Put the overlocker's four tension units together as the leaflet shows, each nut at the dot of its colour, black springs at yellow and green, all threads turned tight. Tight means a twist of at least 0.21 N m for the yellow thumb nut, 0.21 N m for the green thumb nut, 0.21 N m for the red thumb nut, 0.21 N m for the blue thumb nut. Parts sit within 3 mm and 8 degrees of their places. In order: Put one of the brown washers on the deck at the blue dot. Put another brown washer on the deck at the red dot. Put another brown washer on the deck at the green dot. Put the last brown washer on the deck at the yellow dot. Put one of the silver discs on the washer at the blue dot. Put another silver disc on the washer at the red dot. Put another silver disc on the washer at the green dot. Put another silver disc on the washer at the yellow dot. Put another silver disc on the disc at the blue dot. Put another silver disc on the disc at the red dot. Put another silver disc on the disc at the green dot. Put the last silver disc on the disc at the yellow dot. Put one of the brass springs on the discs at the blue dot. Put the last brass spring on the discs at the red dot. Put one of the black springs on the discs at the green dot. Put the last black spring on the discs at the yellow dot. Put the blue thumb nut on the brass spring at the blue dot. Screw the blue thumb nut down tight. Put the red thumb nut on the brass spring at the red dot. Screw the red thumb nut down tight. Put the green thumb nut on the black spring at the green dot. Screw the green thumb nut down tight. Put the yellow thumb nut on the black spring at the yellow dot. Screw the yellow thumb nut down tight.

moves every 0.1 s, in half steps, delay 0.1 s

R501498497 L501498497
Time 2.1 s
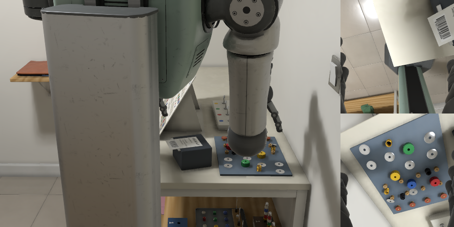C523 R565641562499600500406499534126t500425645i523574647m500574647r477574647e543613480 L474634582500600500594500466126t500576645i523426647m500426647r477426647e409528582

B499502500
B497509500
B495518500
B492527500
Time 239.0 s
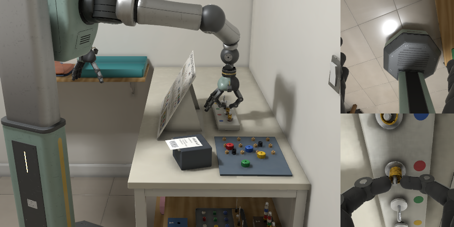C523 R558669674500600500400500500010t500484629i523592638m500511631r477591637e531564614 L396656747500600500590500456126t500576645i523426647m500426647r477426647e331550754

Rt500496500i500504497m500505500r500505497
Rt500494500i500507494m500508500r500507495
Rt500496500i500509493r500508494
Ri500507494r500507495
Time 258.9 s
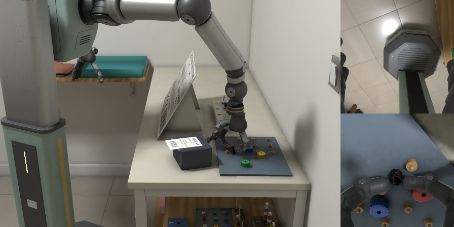C523 R553679591500600500426500567014t500482629i523602629m500515631r477602629e514547563 L396656747500600500590500456126t500576645i523426647m500426647r477426647e331550754

Rt500499499m500499499
Rt500501498i500497503m500497497r500497502
Ri500496504r500495504
R498498498t500502499i500495504m500496499r500494505
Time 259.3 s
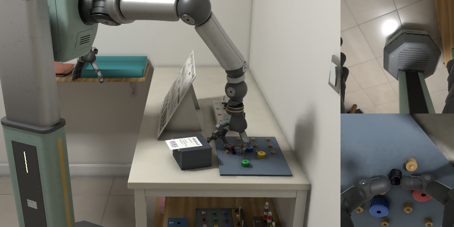C523 R553679591500600500426500567010t500483629i523601630m500511630r477601631e514547563 L396656747500600500590500456126t500576645i523426647m500426647r477426647e331550754

R498490498i500494505m500497500r500494504
R498482498r500494504
R498476498i500495504m500497499r500495504
R498472500t500503499i500497502
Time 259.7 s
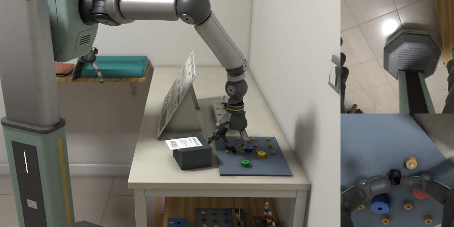C523 R554676591500600500426500567010t500483629i523596635m500511631r477593636e513546562 L396656747500600500590500456126t500576645i523426647m500426647r477426647e331550754

R498468500
R498466500
R498478498i500498501m500496498
hold
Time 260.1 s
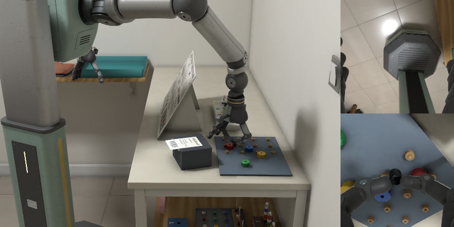C523 R554670591500600500426500567010t500484629i523593637m500511631r477592638e511544559 L396656747500600500590500456126t500576645i523426647m500426647r477426647e331550754

hold
R498498500
hold
R496490500
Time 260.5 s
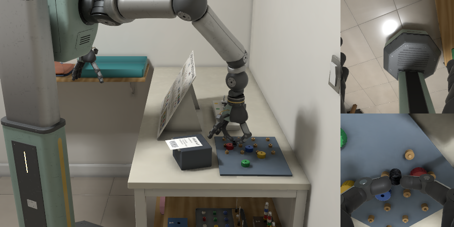C523 R554670591500600500426500567010t500484629i523591638m500511631r477592638e511543559 L396656747500600500590500456126t500576645i523426647m500426647r477426647e331550754

R498480500
R503474514
R510474544500498500500
R519478571500496500500
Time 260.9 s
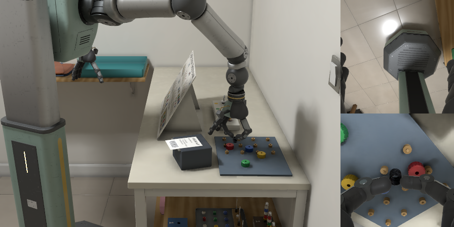C523 R554666593500600500426500567010t500484629i523591638m500511631r477592638e510542559 L396656747500600500590500456126t500576645i523426647m500426647r477426647e331550754

R526484593500494500500
R528488601500494500500
R528488603500492500500
R528488601500492500500
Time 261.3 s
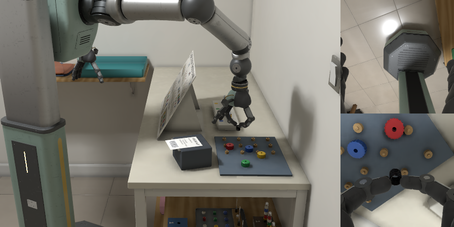C523 R560663614500600500423500564010t500484629i523591638m500511631r477592638e517547567 L396656747500600500590501456126t500576645i523426647m500426647r477426647e331550754

R526490603500490500500
R526490603500490500500
R524490605500490500500
R518490605500490498500
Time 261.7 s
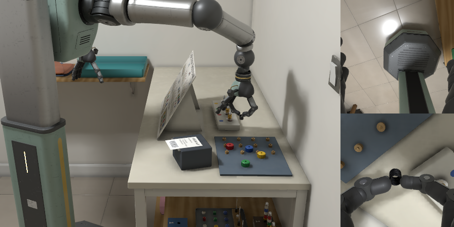C523 R566661636499600500419499558010t500484629i523591638m500511631r477592638e525555581 L396656747500600500590500456126t500576645i523426647m500426647r477426647e331550754

R508488608500490498500e526526589
R498488606500492500500e520520591
R488488607500492498500e514516588
R480490601500490498500e509516584
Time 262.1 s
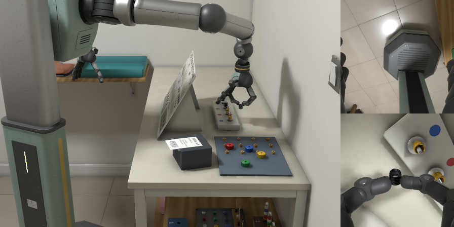C523 R568659660499600500415500552010t500484629i523591638m500511631r477592638e530561600 L396656747500600500590501456126t500576645i523426647m500426647r477426647e331550754

R478488603500490500500e504514588
R474488605500492500500e500514594
R472490607500494500500e494506598
R474492603500494500500e490496604
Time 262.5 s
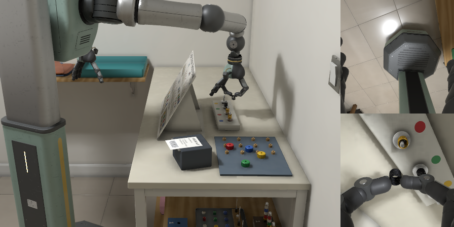C523 R564658680500600500412500547010t500484629i523591638m500511631r477592638e531564618 L396656747500600500590500456126t500576645i523426647m500426647r477426647e331550754

R474492605500494500500e483484611
R476496597e477482609
R479504583e472488599
R484514557e473494573
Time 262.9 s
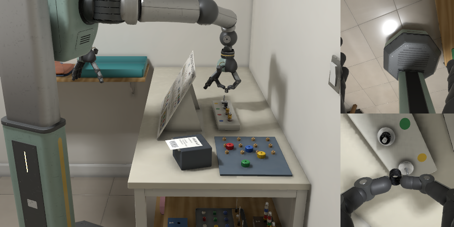C523 R559657705499600499410500544009t500484629i523591638m500511631r477592638e528561640 L396656747500600500590500456126t500576645i523426647m500426647r477426647e331550754

R493520522e484508539
R498516502
R498508494
Rt500502500m500496497
